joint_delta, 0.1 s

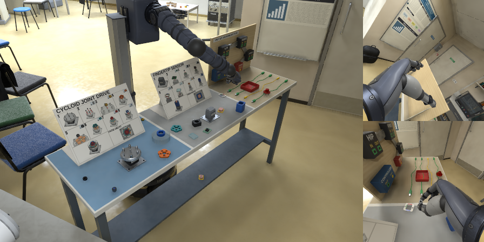R joints 6 76 -42 86 -34 21 144, 464 -422 155, 7 59 -81, 99 -11 1, 1, tips 15 34 125, 16 57 126, 6 44 69, -10 41 61, -21 40 55. L joints -9 31 8 138 57 -36 70, 461 164 465, 35 -93 -7, -94 -35 -6, 96, tips 15 12 123, 21 -106 124, 4 -106 125, -13 -107 122, -28 -104 102. Torso joints 936. Base. Camera -721 -1662 963, 45 70 -56, 84 -54 1

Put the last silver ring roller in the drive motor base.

R499501500504500497501499t500505498i501495498m500500501r500499500l500500500 L498501501498503503498500 B459502431
